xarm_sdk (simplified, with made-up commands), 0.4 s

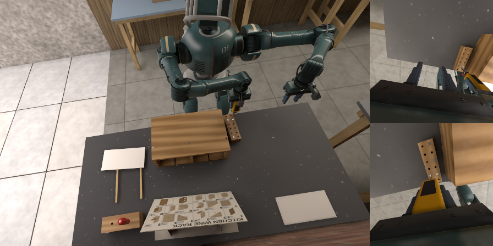R 296 110 204, 1 0 -100, 1 -100 1, 42. L 379 334 317, 0 0 -100, 0 -100 0, 44. Base. Camera 862 -168 1105, -49 -2 -87, 11 99 -8
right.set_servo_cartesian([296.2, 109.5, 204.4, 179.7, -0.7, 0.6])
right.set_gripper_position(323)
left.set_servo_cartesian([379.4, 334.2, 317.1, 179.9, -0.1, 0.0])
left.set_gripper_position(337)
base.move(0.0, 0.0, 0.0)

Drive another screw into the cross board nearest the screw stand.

right.set_servo_cartesian([296.2, 111.4, 201.4, 180.0, -0.5, 0.6])
right.set_gripper_position(249)
left.set_servo_cartesian([380.0, 334.4, 317.0, 179.8, -0.1, 0.0])
